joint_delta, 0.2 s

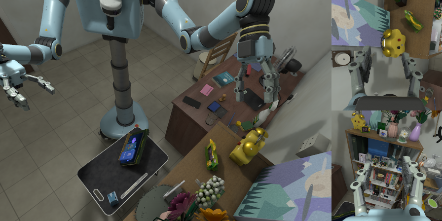R joints 51 -1 78 65 -71 123, 685 -36 1465, 49 86 -10, 86 -47 20, 64. L joints 80 30 64 14 -96 -70, 677 541 1572, 73 20 -65, -47 -56 -69, 64. Torso joints 703. Camera 977 294 1898, -57 6 -82, -7 99 12

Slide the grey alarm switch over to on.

done
